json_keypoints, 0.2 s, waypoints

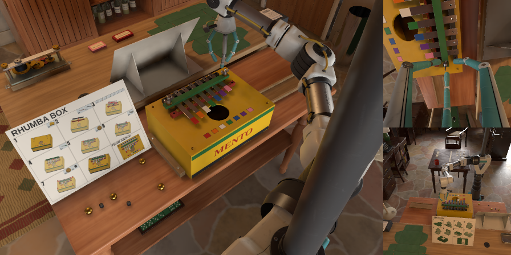R 656 -507 1015, 0 0 -100, 74 -67 0, 37, tips 0 -25 199, 22 13 200, -22 12 199. Base. Camera -12 245 1759, 49 -44 -76, -66 -75 0
{"arm": {"points": [655.6, -506.3, 1135.0, 634.5, -487.5, 1014.9, 677.2, -525.9, 1015.2], "thumb": [0.0, -24.9, 199.3], "index": [22.1, 12.5, 199.5], "middle": [-21.8, 12.2, 199.4]}, "base": [0.0, 0.0, 0.000]}

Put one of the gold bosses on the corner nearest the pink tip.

{"arm": {"points": [652.2, -443.3, 1146.5, 630.6, -424.4, 1026.4, 674.0, -463.3, 1026.6], "thumb": [0.0, -25.0, 199.4], "index": [22.3, 12.5, 199.5]}, "base": [0.0, 0.1, 0.000]}
